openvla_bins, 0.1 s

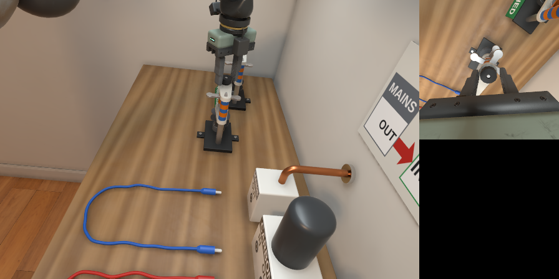R 44 -160 680, -8 75 65, 82 -32 47, 40. Base. Camera 493, 10 -76 -64

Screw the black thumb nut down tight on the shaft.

128 128 128 131 95 100 93 128 128 128
